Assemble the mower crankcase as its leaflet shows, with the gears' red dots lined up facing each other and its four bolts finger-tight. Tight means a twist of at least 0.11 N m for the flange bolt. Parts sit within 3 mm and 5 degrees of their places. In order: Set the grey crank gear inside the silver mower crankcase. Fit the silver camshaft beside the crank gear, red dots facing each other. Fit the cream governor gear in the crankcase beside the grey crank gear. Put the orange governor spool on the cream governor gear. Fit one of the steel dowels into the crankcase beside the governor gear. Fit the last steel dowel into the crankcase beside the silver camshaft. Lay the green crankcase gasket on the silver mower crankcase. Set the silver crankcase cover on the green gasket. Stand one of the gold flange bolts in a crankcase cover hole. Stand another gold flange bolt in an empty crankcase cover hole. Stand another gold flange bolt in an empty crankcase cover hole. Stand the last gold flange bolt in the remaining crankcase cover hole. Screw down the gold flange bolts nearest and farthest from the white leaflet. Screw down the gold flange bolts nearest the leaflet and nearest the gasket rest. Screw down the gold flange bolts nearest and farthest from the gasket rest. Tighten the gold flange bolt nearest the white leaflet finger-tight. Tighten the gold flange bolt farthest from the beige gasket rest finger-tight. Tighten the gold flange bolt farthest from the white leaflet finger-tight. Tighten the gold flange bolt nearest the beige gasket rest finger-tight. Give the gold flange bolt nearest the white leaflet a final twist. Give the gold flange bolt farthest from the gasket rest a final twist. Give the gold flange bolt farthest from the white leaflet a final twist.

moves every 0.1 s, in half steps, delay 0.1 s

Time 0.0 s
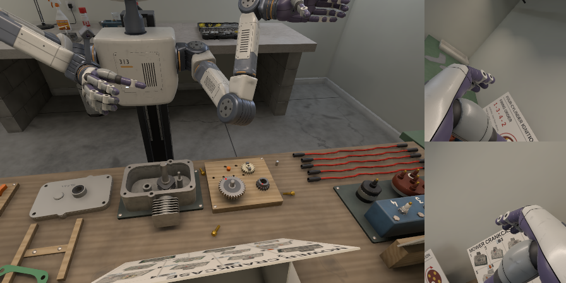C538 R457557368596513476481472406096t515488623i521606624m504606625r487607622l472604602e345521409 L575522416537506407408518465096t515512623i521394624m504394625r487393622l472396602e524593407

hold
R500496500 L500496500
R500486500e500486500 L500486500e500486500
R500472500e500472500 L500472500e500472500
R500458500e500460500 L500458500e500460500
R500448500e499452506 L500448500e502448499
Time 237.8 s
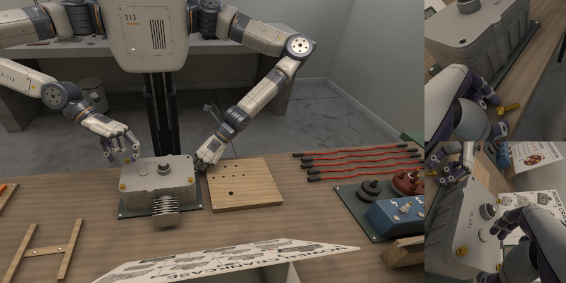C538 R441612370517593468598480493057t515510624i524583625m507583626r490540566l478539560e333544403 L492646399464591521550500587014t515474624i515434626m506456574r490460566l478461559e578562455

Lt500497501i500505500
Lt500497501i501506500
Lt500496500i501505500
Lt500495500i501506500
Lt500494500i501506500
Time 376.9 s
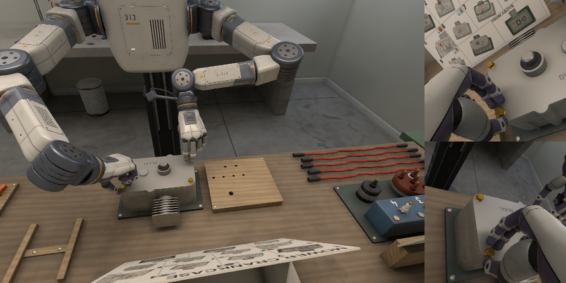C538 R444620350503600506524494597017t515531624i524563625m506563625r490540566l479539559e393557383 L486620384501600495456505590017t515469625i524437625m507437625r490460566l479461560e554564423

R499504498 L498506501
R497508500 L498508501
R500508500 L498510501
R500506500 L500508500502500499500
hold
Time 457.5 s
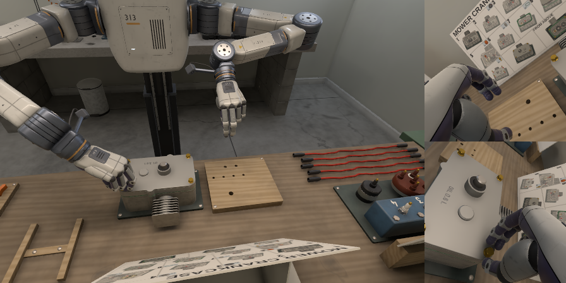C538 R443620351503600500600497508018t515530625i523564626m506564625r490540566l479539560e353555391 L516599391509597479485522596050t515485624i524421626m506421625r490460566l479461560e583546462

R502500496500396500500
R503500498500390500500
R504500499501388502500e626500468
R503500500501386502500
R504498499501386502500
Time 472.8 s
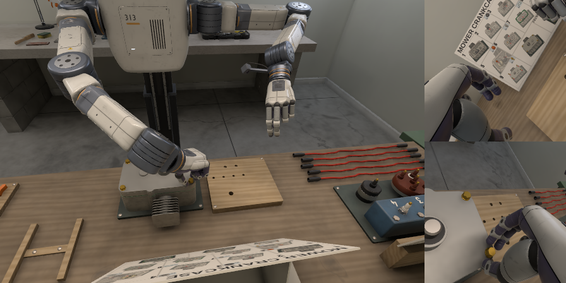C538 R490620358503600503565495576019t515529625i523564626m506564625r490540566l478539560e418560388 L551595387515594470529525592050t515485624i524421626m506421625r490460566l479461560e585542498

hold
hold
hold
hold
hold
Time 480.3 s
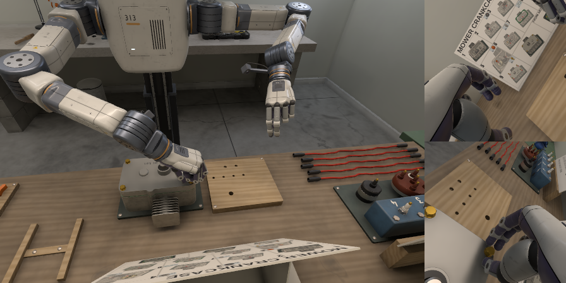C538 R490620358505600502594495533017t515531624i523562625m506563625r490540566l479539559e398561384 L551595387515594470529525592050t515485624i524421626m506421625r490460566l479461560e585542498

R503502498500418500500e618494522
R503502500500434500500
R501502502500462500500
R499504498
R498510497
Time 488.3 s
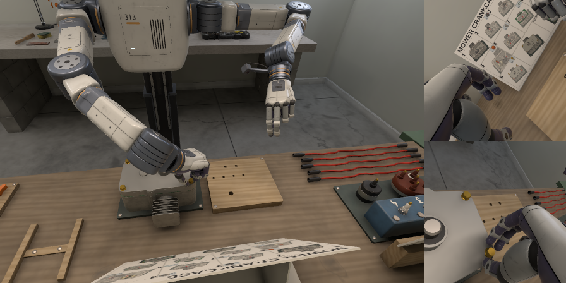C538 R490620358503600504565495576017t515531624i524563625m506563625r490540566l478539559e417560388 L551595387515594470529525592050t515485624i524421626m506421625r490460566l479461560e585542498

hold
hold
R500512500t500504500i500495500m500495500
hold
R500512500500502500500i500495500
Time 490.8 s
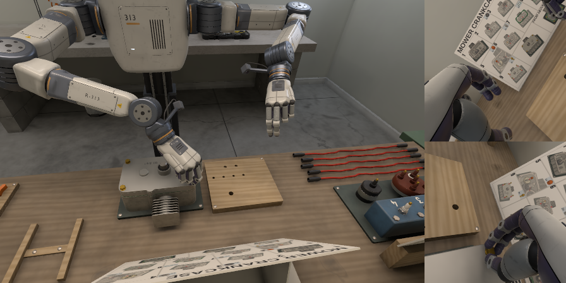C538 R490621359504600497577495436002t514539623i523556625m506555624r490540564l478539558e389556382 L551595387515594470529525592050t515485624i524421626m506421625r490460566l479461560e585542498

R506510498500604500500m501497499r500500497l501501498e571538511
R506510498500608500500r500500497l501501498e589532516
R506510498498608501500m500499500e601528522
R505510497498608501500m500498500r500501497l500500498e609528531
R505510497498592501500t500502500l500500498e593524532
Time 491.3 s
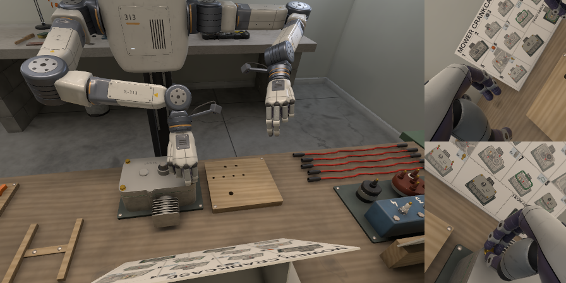C538 R490620359501600495498495400000t515539623i524555625m506554624r490540559l479541554e410564387 L551595387515594470529525592050t515485624i524421626m506421625r490460566l479461560e585542498

R502510496501556502500t501501500i500500499m501500500e558516523
Rt501500500i500501500m500501500r499501501l501500500e524506510
Rt500499500l501500502
R498510497498500501500r500500503
Rt500504499i499498499m500498499r500500501
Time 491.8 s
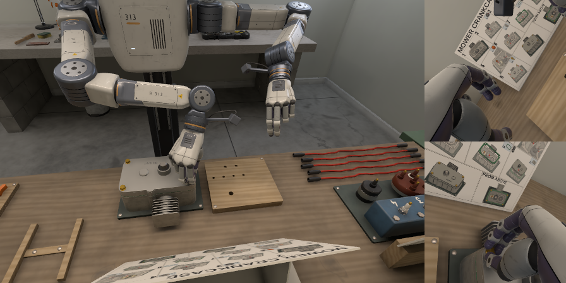C538 R491621359499600495465495406002t515538623i524556625m506555625r490542559l478541554e418565389 L551595387515594470529525592050t515485624i524421626m506421625r490460566l479461560e585542498

Rt501505499i499497499r500501499l500500499
Rl500501498
R498508494t500502500i499499500m501499500r500500499l500500499
R498504494t500497501i499503500m501503500r500499503l501499502
R498500494t499491502i500506501m501507501r500499505l501498506
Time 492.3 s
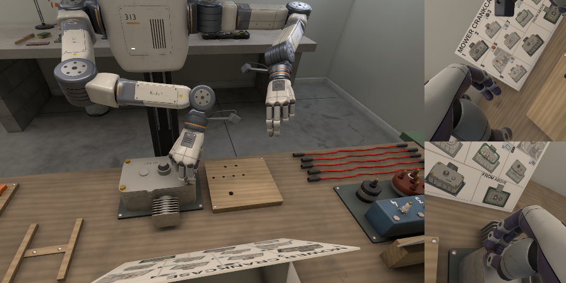C538 R491621359498600495465494406000t516540623i524555625m506555625r490542559l478541553e418565389 L551595387515594470529525592050t515485624i524421626m506421625r490460566l479461560e585542498

R498498494t499491502i500507501m501508501r500499506l501498506
R499498496500496500500r500499505
R500498500500490500500i500502500l501500502
R500500500500464500500
R500500500500426500500t500499500
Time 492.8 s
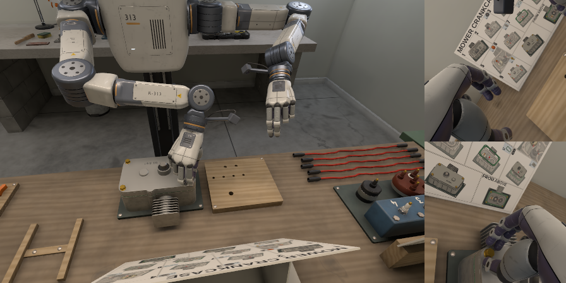C538 R491620358498600495468495405016t515532625i524563626m507563626r490540566l478539559e417564389 L551595387515594470529525592050t515485624i524421626m506421625r490460566l479461560e585542498

R497502500500398500500e401476470
R494502499500388500500
R494502499502388499500e397470482
R497502500502388499500
R497502500502398499500e440456491
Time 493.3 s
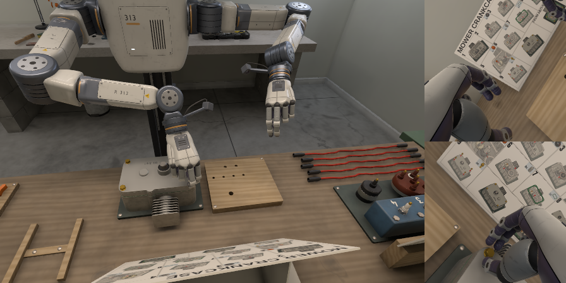C538 R490620358502600496554495416016t515531625i524562626m507563626r490540566l479539560e392558383 L551595387515594470529525592050t515485624i524421626m506421625r490460566l479461560e585542498

R499502498500414497500
R499500496500430497500
R499500496500436497500
R499500496499438498500
R499500496499438498500
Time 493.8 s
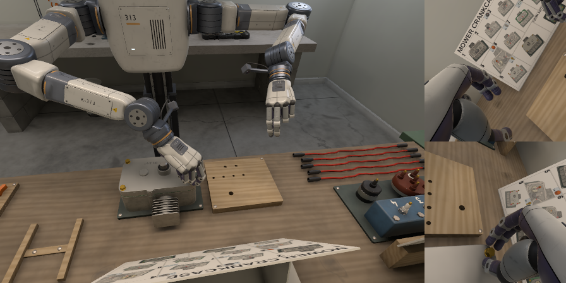C538 R490620358504600499595495470017t515531625i524562626m507563626r490540566l479539560e387552382 L551595387515594470529525592050t515485624i524421626m506421625r490460566l479461560e585542498

R500502497500436500500e520530503
R502502499502432499500
R502500499500422500500
R502500499500416500500
R503502498500416500500
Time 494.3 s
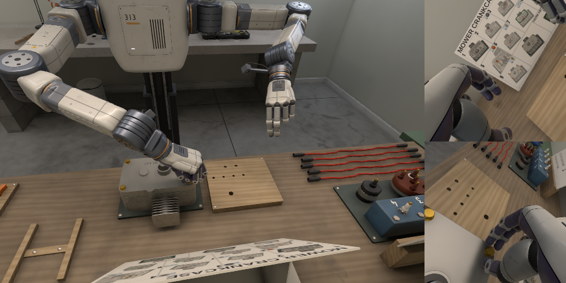C538 R490620358504600501596495529017t515531625i524562626m507563626r490540566l479539560e396561384 L551595387515594470529525592050t515485624i524421626m506421625r490460566l479461560e585542498

R503502498500418500500
R502502499500426500500
R501502502500452500500
R500504500
R498510497
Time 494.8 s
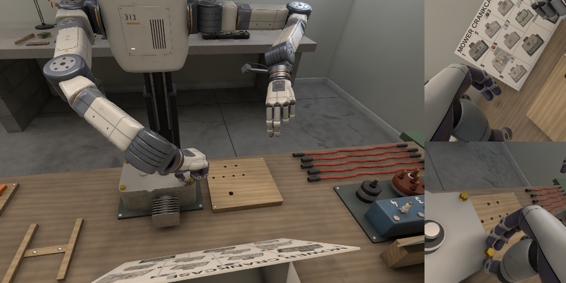C538 R490620358504600505565494576017t515531625i524562626m507563626r490540566l479539560e417561388 L552595387515594470529525592050t515485624i524421626m506421625r490460566l479461560e585542498

R498514497
hold
hold
hold
hold
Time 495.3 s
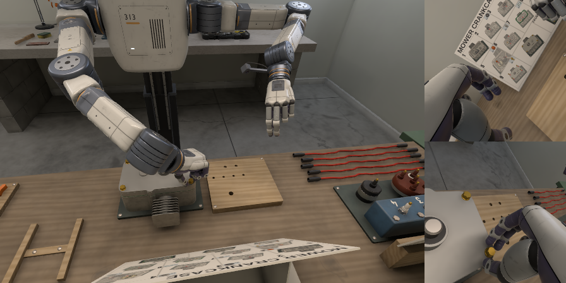C538 R490620358503600504565495576017t515531624i524562626m507563626r490540566l479539560e418561388 L551595387515594470529525592050t515485624i524421626m506421625r490460566l479461560e585542498

hold
hold
hold
R501514502498500501500t500504500i500496500m500495500
R501516502498502501500t500505500i500495500m500494500
Rt501502500i500499500m499499500
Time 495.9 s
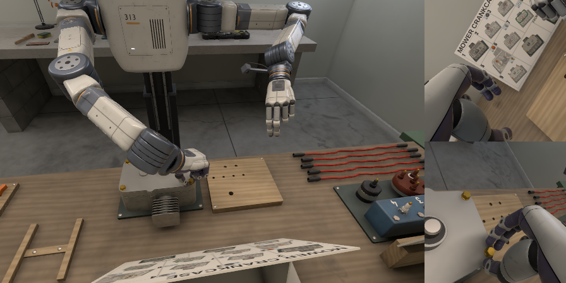C538 R490620358503600503565496576016t515531624i524562626m507562626r490540566l479539560e417561388 L551595387515594470529525592050t515485624i524421626m506421625r490460566l479461560e585542498

R500516500501504502500t501507499i499497499m499497499r500500498l500500499e497502500
R500516500501504502500t501510497i499495498m499495497r500500497l501500497e494500499
R500516500500504500500m500495498
R500514500500506500500t501506498r500500497
R500514500500510500500r500500497l501500497
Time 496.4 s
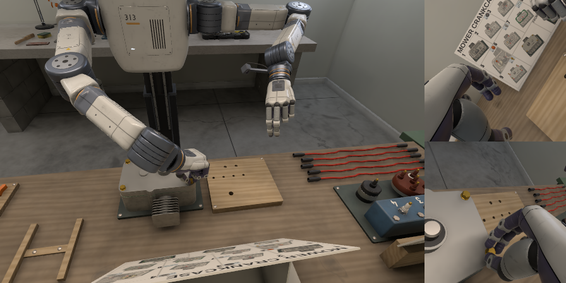C538 R490621358503600503567496574003t515539623i524557625m506557624r491540564l479539557e415560387 L551595387515594470529525592050t515485624i524421626m506421625r490460566l479461560e585542498

R498514501501518502500
R500514503500528500500r500500497
R500514503500548500500r499500497l500500498
R500514503500564500500l500500498
R501514504500574500500r500501498l500501498e416492485
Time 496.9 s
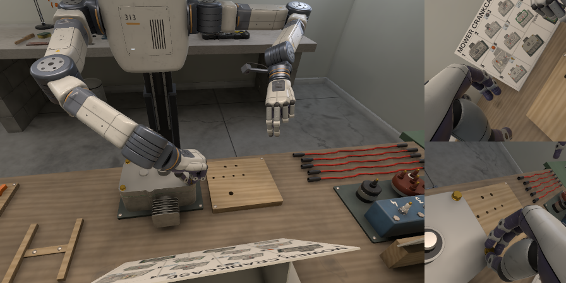C538 R490621357503600502581496559001t514540622i524557624m506555624r491540560l479539554e406561385 L551595387515594470529525592050t515485624i524421626m506421625r490460566l479461560e585542498

R501514504500574500500r500501498
R502512503500576500500l500501499
R502514503500572500500r499501499l500501499
R504514502500568500500e484440491
R502514503500562500500r500501499l500501499e494454495
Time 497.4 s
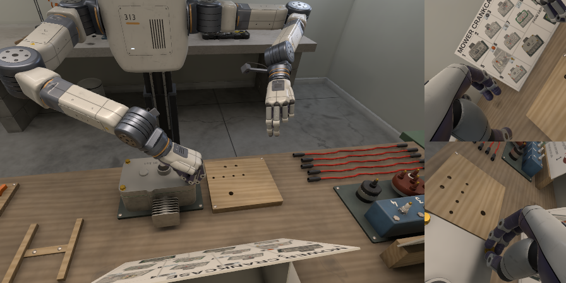C538 R490621358503600499600497493000t516540622i524556624m506555624r490541557l478541552e389551382 L551595387515594470529525592050t515485624i524421626m506421625r490460566l479461560e585542498

R503514505503564500500r500501499e499490498
R504514502503568500500r500501499e500530503
R504514502500570500500r499501499e508540504
R506512501497574500500e518534505
R506512501497576500500
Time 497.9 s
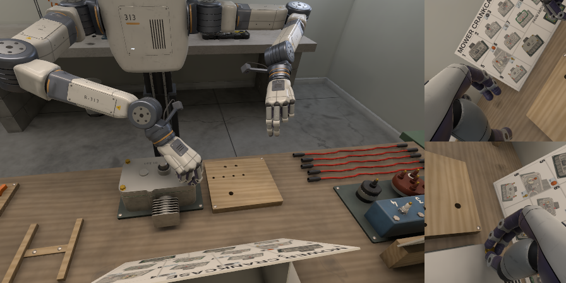C538 R490621358503600499584497445000t515540622i524556624m506555624r490542556l477541551e388552382 L551595387515594470529525592050t515485624i524421626m506421625r490460566l479461560e585542498

R506512498500576500500
R506512498500576500500
R505512497500576500500e563522510
R505512497498566501500e559516510
R504512495498538501500e535510508
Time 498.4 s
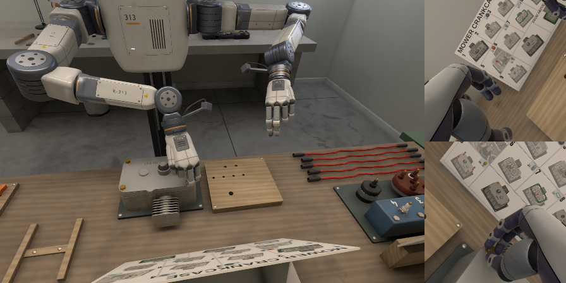C538 R490621359502600497533497406000t515540622i524556624m506555624r489543555l477541551e399558383 L551595387515594470529525592050t515485624i524421626m506421625r490460566l479461560e585542498

hold
hold
hold
hold
R502512496t499502500i499499500m500501500r500500501l501500501
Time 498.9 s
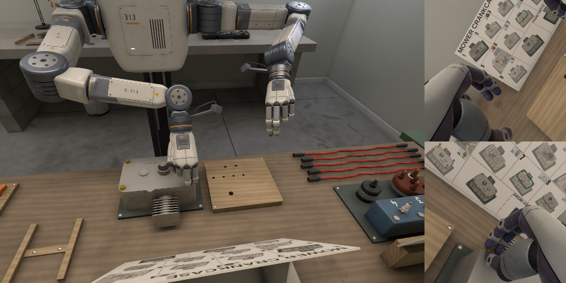C538 R490621359501600496516496401000t517540622i524557624m506554624r489543555l477541551e403559384 L551595387515594470529525592050t515485624i524421626m506421625r490460566l479461560e585542498

Rt499497501i500502500m501505501r500499505l502499504
Rt498492502i500506501m501508502l501500506
Rt499491502i500506501m501508502r501497507l502498507
Rt499492502r500499507
Rt500495501m500502500r500499505
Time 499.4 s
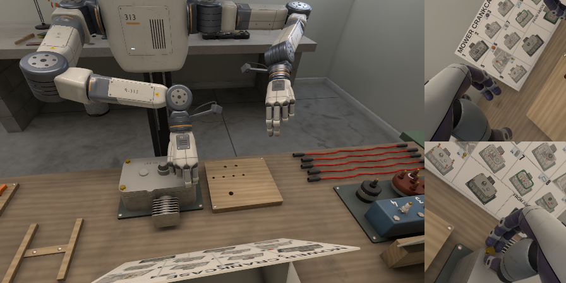C538 R490620359501600497516496401014t515533624i524562625m506562626r490540562l478540558e403559384 L551595387515594470529525592050t515485624i524421626m506421625r490460566l479461560e585542498

hold
hold
R500512497
R500510497t500501500
R500506497
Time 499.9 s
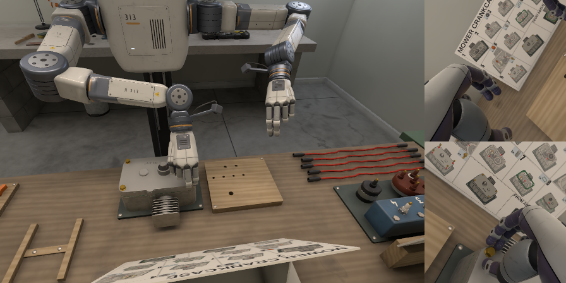C538 R490620359501600497517497401019t515529624i523563626m506563625r490540566l479539559e403559384 L551595387515594470529525592050t515485624i524421626m506421625r490460566l479461560e585542498

R500504497
R500500497
R500496500
R500496500499474498500
R500496500500434500500e444482490
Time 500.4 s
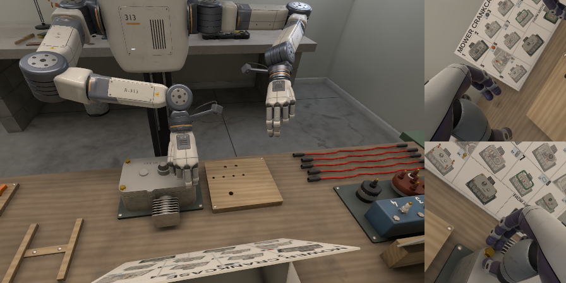C538 R490620359500600497518497402018t515531624i523563626m506563625r490540566l479539559e402558384 L551595387515594470529525592050t515485624i524421626m506421625r490460566l479461560e585542498

R496498498500404500500
R496498498499394498500e430468491
R496500498500402497500e451462493
R500498497500420497500
R502498499500430497500
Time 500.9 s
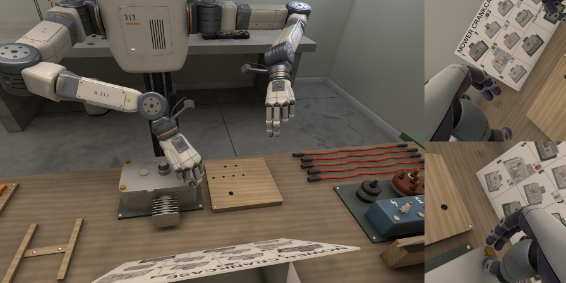C538 R490620358502600498582497443018t515531624i523563626m506563625r490540566l479539559e388551382 L551595387515594470529525592050t515485624i524421626m506421625r490460566l479461560e585542498

R502498499502436499500
R499498496500436500500
R499498496499436498500
R499500498500436497500e515534504
R500500500502428499500
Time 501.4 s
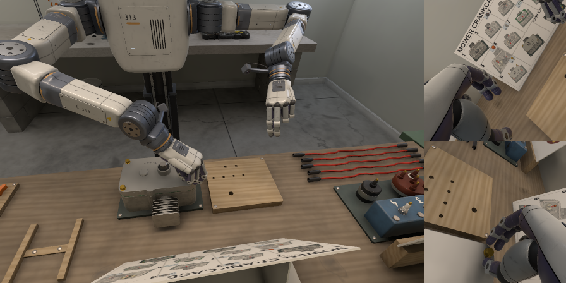C538 R490620358503600500600497495018t515531624i523563626m506563625r490540566l479539559e389555382 L551595387515594470529525592050t515485624i524421626m506421625r490460566l479461560e585542498

R502500499500418500500
R503500500500412500500
R502500499500412500500
R502502499500416500500
R502502499500440500500
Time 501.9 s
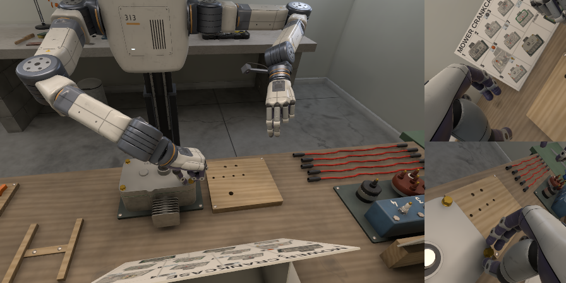C538 R490620358503600503579496561018t515531624i523563626m506563625r490540566l479539559e410561386 L551595387515594470529525592050t515485624i524421626m506421625r490460566l479461560e585542498

R501504502498470501500
R499508498
R497516500498498501500
R499516498
hold
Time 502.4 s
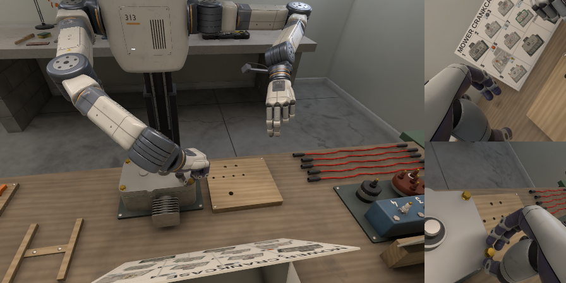C538 R490620358503600503565496576018t515531624i523563626m506563625r490540566l479539559e417561388 L551595387515594470529525592050t515485624i524421626m506421625r490460566l479461560e585542498

hold
hold
hold
hold
hold
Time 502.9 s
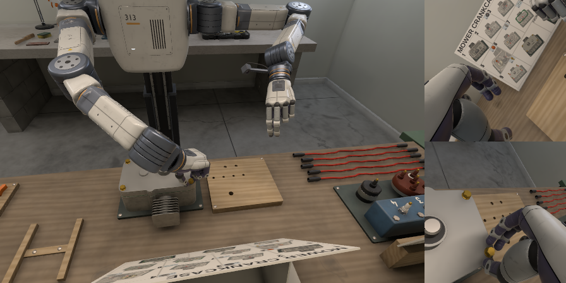C538 R490620358502600502565497576018t515531624i523563626m506563625r490540566l479539559e417561388 L551595387515594470529525592050t515485624i524421626m506421625r490460566l479461560e585542498

hold
hold
hold
hold
hold
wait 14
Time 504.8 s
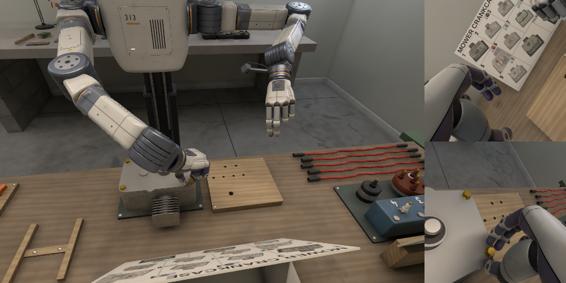C538 R490620358502600502565497576018t515530624i523563626m506563625r490540566l479539559e417561388 L551595387515594470529525592050t515485624i524421626m506421625r490460566l479461560e585542498

hold
hold
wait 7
R500516500502502499500t500504500i500494500m500495500
hold
R500516500503504500500m500495500e496500501
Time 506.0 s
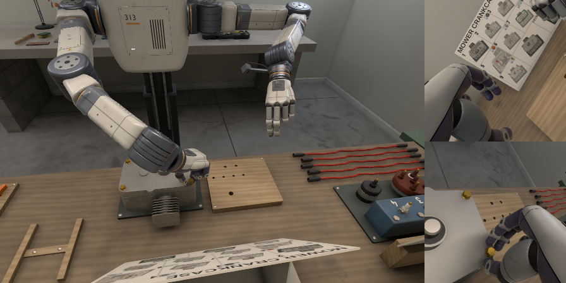C538 R490620358502600502565497576012t515533624i524559626m506560626r490540566l479539559e417561388 L551595387515594470529525592050t515485624i524421626m506421625r490460566l479461560e585542498

Rm500499499
R500514500500504500500t501503499i500497499m500497499r500500499
R500514500500504500500t501507498i499495498m500495498r500500497l500500497
R498514501500508500500l501500497
R498514501502510499500r500500497
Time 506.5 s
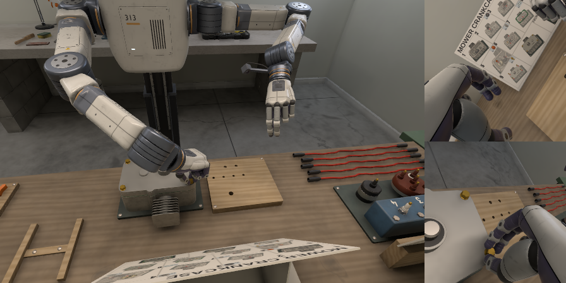C538 R490621358502600502568497573003t515538623i523555625m506556625r490540564l478539557e415560387 L551595387515594470529525592050t515485624i524421626m506421625r490460566l479461560e585542498

R498514501502518499500m500498499r500500497l501501498
R500514500501528502500r500500497l501501498
R500512500500546503500r500500497l500500498
R501512502500564500500r500500497l500500498
R500512503500574500500l500500498e409492488
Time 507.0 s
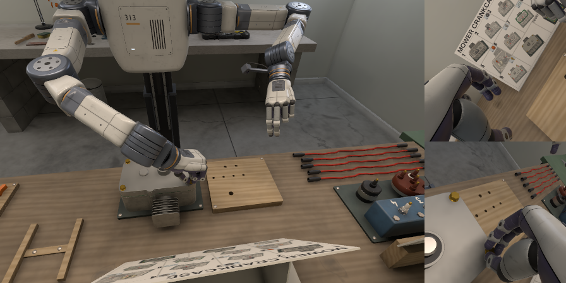C538 R490621358503600502587497548001t516539622i523555624m506555624r490540560l478540554e402561384 L551595387515594470529525592050t515485624i524421626m506421625r490460566l479461560e585542498

R500512503500576500500r500501498l501501498e424476490
R501512502500574500500l501501498
R502514503500572500500r499501498l500501498
R502514503500568500500r499501499
R501514502502564499500l500501499
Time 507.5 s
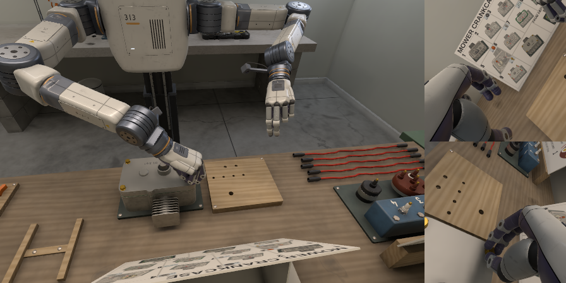C538 R490621358503600499599497488001t515539622i524555624m506555624r490541557l478541551e389551382 L551595387515594470529525592050t515485624i524421626m506421625r490460566l479461560e585542498

R501514502502560499500t501503500r500502499e494488499
R502514503500564500500e497526502
R503514500500570500500e501542504
R504514499500574500500m500498499e518538505
R504512499500568500500e525530504
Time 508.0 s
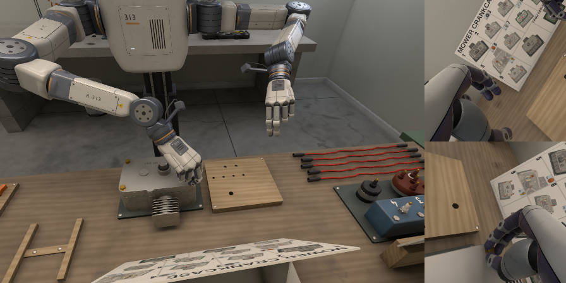C538 R490621359503600498581497441000t514540622i524554624m506555624r490543556l477542551e389551382 L551595387515594470529525592050t515485624i524421626m506421625r490460566l479461560e585542498

R505512497499544498500
hold
hold
Rt500502499
R501510494498500501500
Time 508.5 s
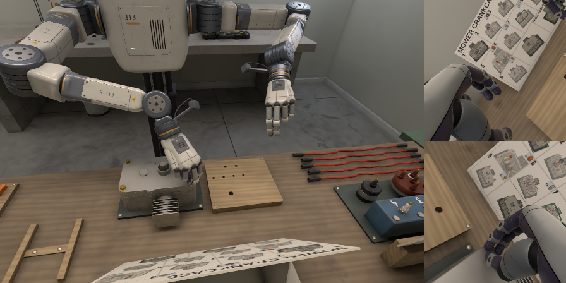C538 R490621359503600498563496423000t516540622i524554624m505554624r490543556l477542551e392555382 L551595387515594470529525592050t515485624i524421626m506421625r490460566l479461560e585542498

Rt500501500i499501500m501501500l501500501
Rt499497501i500504501m501505501r500499504l501499504
Rt499492502i500508501m501509502r499500507l501499505
R503512498t498491502i500507501m501509502r499500507l501498507
Rr500499505l501498505
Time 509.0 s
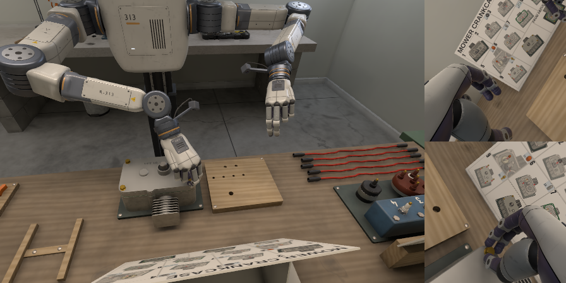C538 R490621358503600497563496423010t516535623i524560625m506559625r490542561l478541555e392555382 L551595387515594470529525592050t515485624i524421626m506421625r490460566l479461560e585542498

Ri500502500r500498504
R500512500
R499510498
R499506498
R500504500500500500500
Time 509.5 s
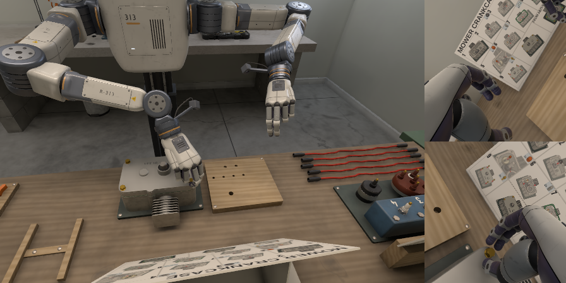C538 R490620358502600497563496423018t515530624i524563625m506563626r490540566l478539559e392554382 L551595387515594470529525592050t515485624i524421626m506421625r490460566l479461560e585542498

R500500500
R500498500
R500496500500478500500
R500498500500442500500e478474496
R497498500500420500500e479458495
R498498497500424497500
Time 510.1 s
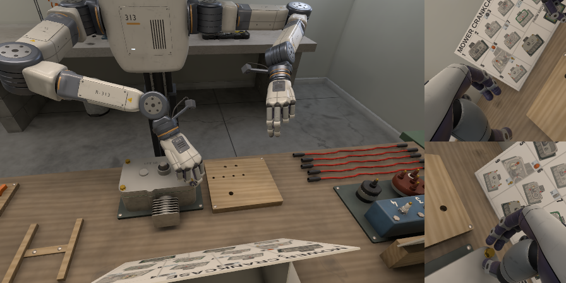C538 R490620359502600498580497441018t515530624i524563625m506563626r490540566l478539559e389550382 L551595387515594470529525592050t515485624i524421626m506421625r490460566l479461560e585542498

R499498496500432497500
R500500497500438500500
R500498497500438500500
R502498499500436500500e516564509
R499500498500430500500
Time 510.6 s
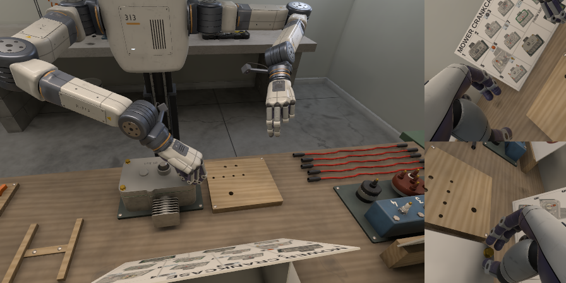C538 R490620358503600500600497495018t515530624i524563625m506563626r490540566l479539559e389555382 L551595387515594470529525592050t515485624i524421626m506421625r490460566l479461560e585542498

R500502500500420500500
R502502499500410500500
R504502499502408499500
R503500498500414500500
R503502500500440500500
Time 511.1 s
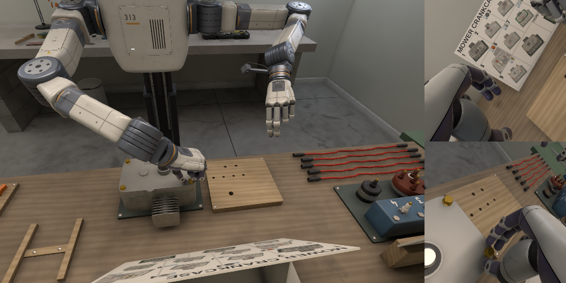C538 R490620358503600503578496562018t515530624i524563625m506563626r490540566l479539559e411562386 L551595387515594470529525593050t515485624i524421626m506421625r490460566l479461560e585542498

R500504500
R497510500498494501500
R496514498
R497516500
hold
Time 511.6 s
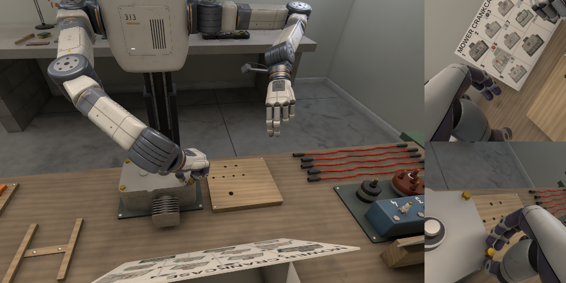C538 R490620358503600503565496576018t515530624i524563625m506563626r490540566l478539559e417561388 L551595387515594470529525592050t515485624i524421626m506421625r490460566l479461560e585542498

hold
hold
hold
hold
hold
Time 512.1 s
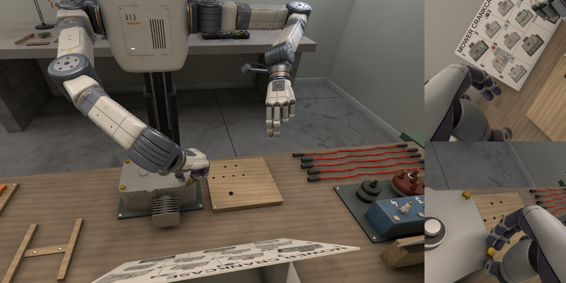C538 R490620358502600502565497576018t515530624i524563625m506563626r490540566l478539559e417561388 L551595387515594470529525592050t515485624i524421626m506421625r490460566l479461560e585542498

Rt501505500i500495500m500494500
R500516500502502499500
Rt500505500i500495500
R500516500503504500500i500498500m500498499
R501514502501504502500t500506499i499496499m500496498r500500498l501501499e497502500
